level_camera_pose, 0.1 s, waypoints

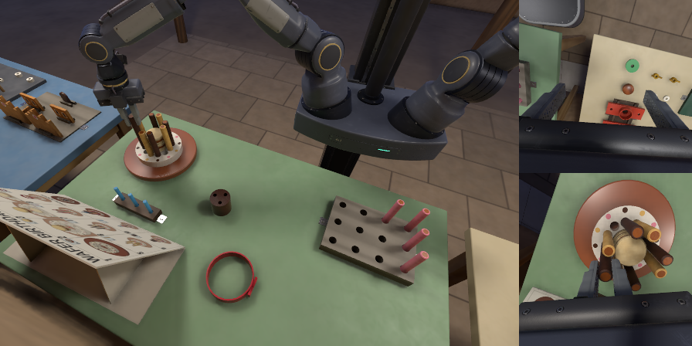R -361 505 594, 0 100 0, 98 0 19, 17. L 718 394 290, 0 100 0, 96 0 -28, 110. Base. Camera 659, 2 78 62, 100 -3 0
R410626398500600500598500519017 L680599322500600500596500472110 B500500500

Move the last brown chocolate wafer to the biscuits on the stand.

R410627398500600500598500519015 B501500500
